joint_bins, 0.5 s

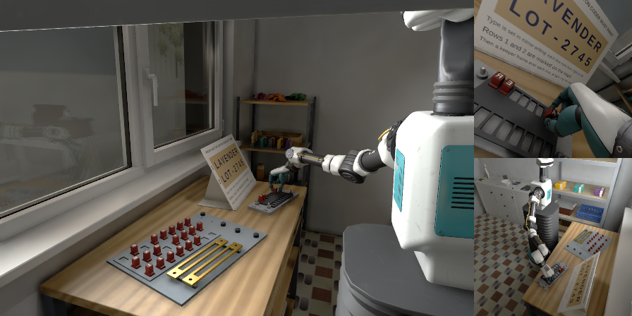R joints 30 57 48 64 -49 -22, 464 -726 44, 10 -3 -99, 95 -30 11, 9, tips 15 30 125, 16 63 126, 6 44 69, -10 41 62, -21 40 56. Torso joints 287. Base. Camera 217 627 544, 30 -92 -25, -95 -32 2

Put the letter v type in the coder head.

89 139 198 107 124 201 60 128 125 128 128 132 128 128 128 131 128 128 131 128 128 130 128 128 128 128
